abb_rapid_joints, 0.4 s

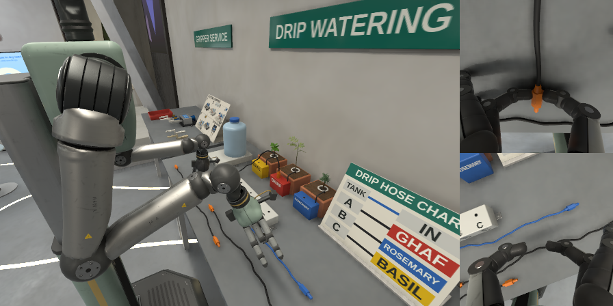R joints -23 9 -2 134 40 -85 74, 399 -329 937, 43 -14 -89, -30 -95 0, 28, tips 0 -24 129, 23 102 129, 0 22 130, -23 103 129. L joints -9 2 -8 105 2 -102 90, 381 204 800, -10 3 -99, -11 -99 -1, 11, tips 0 17 128, 23 -101 130, 0 -12 128, -23 -98 133. Torso joints 861. Base. Camera 115 -714 1452, 38 80 -46, 90 -44 -3
T_ROB_R: MoveAbsJ [-22.8,9.1,-2.0,134.2,40.1,-84.9,73.7], vmax, fine, tool0;
T_ROB_R: g_MoveTo 27.6;
T_ROB_R: Set_thumb [0.0,-23.6,128.7];
T_ROB_R: Set_index [23.0,102.4,129.2];
T_ROB_R: Set_middle [0.0,21.7,130.5];
T_ROB_R: Set_ring [-23.0,102.6,129.0];
T_ROB_L: MoveAbsJ [-8.9,2.2,-7.5,104.7,1.9,-101.6,89.5], vmax, fine, tool0;
T_ROB_L: g_MoveTo 11.2;
T_ROB_L: Set_thumb [0.0,17.0,128.0];
T_ROB_L: Set_index [23.0,-101.2,130.3];
T_ROB_L: Set_middle [0.0,-11.9,127.9];
T_ROB_L: Set_ring [-23.0,-98.2,132.8];
Set_torso [860.7];
Set_base [0.0,0.0,0.0];

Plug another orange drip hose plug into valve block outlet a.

T_ROB_R: MoveAbsJ [-22.8,9.4,-2.1,134.2,40.1,-84.9,74.0], vmax, fine, tool0;
T_ROB_R: g_MoveTo 27.5;
T_ROB_R: Set_thumb [0.0,-24.0,128.8];
T_ROB_R: Set_index [23.0,102.7,128.8];
T_ROB_R: Set_middle [0.0,22.0,130.5];
T_ROB_R: Set_ring [-23.0,103.0,128.6];
T_ROB_L: MoveAbsJ [-8.8,2.1,-7.5,104.3,1.9,-101.4,89.4], vmax, fine, tool0;
T_ROB_L: g_MoveTo 0.0;
T_ROB_L: Set_thumb [0.0,4.0,121.0];
T_ROB_L: Set_index [23.0,-95.2,135.3];
T_ROB_L: Set_middle [0.0,5.0,119.8];
T_ROB_L: Set_ring [-23.0,-89.8,138.9];
Set_base [-0.2,-0.2,0.0];
